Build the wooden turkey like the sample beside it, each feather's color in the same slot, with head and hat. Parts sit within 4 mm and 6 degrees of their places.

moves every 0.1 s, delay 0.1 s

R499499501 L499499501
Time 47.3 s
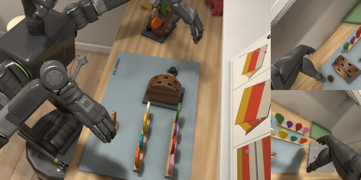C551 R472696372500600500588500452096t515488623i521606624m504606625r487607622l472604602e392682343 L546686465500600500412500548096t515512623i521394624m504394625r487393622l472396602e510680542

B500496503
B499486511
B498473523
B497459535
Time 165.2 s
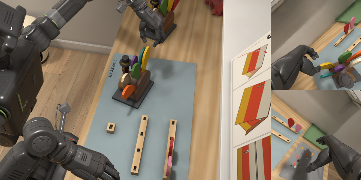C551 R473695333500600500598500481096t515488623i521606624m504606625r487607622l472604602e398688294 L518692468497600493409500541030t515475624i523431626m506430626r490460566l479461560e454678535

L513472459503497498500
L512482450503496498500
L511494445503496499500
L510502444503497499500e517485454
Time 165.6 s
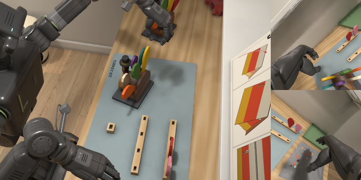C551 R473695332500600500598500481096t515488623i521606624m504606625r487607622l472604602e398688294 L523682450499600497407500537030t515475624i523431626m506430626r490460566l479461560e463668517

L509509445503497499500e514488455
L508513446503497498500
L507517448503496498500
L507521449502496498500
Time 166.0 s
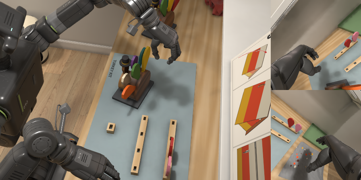C551 R473695332500600500598500481096t515488623i521606624m504606625r487607622l472604602e398688294 L527685430500600501406500534030t515475624i523431626m506430626r490460566l479461560e467665503

L507524449502497499500
L506526451503497499500e507505450
L505529453503497498500e504505451
L505531455503497498500
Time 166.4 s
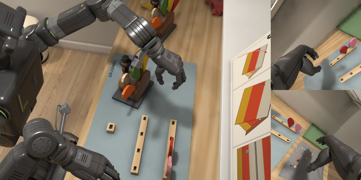C551 R473696332500600500598500481096t515488623i521606624m504606625r487607622l472604602e398688294 L530697407501600507404500528030t515475624i523431626m506430626r490460566l479461560e472667478

L505534457502497499500
L504537460502497499500
L504541462502496499500
L503543465503496498500e500536454
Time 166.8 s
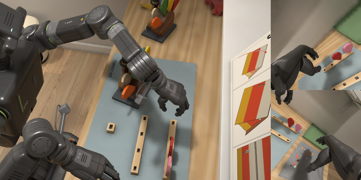C551 R473696332500600500598500481096t515488623i521606624m504606625r487607622l472604602e398688294 L533711389502599510403500524030t515475624i523431626m506430626r490460566l479461560e472675459

L502546471503497499500e499540461
L501548478503497499500
L501541487
L500534493501499499500e500526488
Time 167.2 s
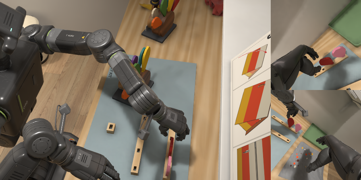C551 R473696332500600500598500481096t515488623i521606624m504606625r487607622l472604602e398688294 L534730378503599515402500520030t515475624i523431626m506430626r490460566l479461560e471689446

L500524499
L499517501
L499507502
hold
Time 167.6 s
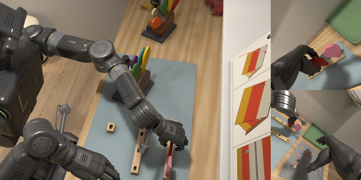C551 R473696332500600500598500481096t515488623i521606624m504606625r487607622l472604602e398688294 L534740377503599516402500519030t515475624i523431626m506430626r490460566l479461560e472694446

hold
hold
hold
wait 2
L499498502
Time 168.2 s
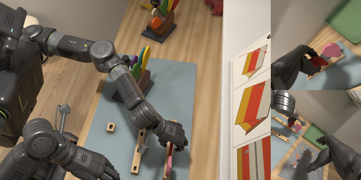C551 R473696332500600500598500481096t515488623i521606624m504606625r487607622l472604602e398688294 L534740377503599515402500519030t515475624i523431626m506430626r490460566l479461560e472694446

L499498503
hold
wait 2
Lt501492500i498507499m498506499
L499499501t501488500i498507500m498509500
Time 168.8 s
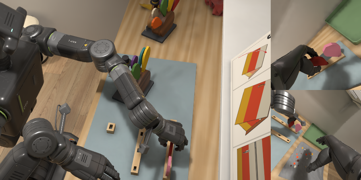C551 R473696332500600500598500481096t515488623i521606624m504606625r487607622l472604602e398688294 L534740377503599515402500519030t515475624i523431626m506430626r490460566l479461560e473694446

Li498507500m499509500
Li499507500m500507500
hold
hold
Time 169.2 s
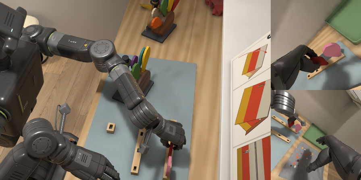C551 R473696332500600500598500481096t515488623i521606624m504606625r487607622l472604602e398688294 L534740377503599515402500519008t516464625i521441626m504441626r490460566l479461560e473694446

Li500502500
Lt500498499i500503499
Lt499497499i501504499
Lt499496499
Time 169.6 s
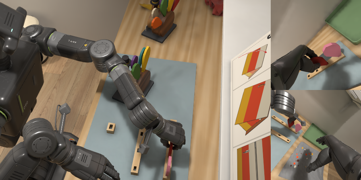C551 R473696332500600500598500481096t515488623i521606624m504606625r487607622l472604602e398688294 L534740377503599515402500519007t516465625i521443626m504442626r490460566l479461560e473694446

Lt499495499i500503499m500502499
Lt499494499
hold
L499496501
L499491501
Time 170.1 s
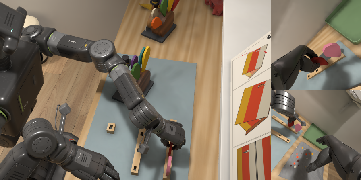C551 R473696332500600500598500481096t515488623i521606624m504606625r487607622l472604602e398688294 L534740377503599515402500519006t515464625i522443625m504442626r490460566l479461560e473694446

L499483501
L499476502
L499470506499500500500
L498466513497501500500
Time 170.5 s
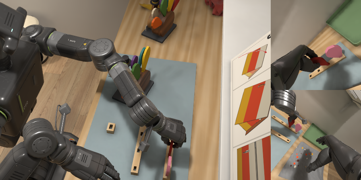C551 R473696332500600500598500481096t515488623i521606624m504606625r487607622l472604602e398688294 L534735377503599515402500519006t515464625i521443626m504442626r490460566l479461560e472692446

L499466525494502501500
L499468540490503502500e515486558
L499473552488503503500e515491571
L498479557487504503500e511499575
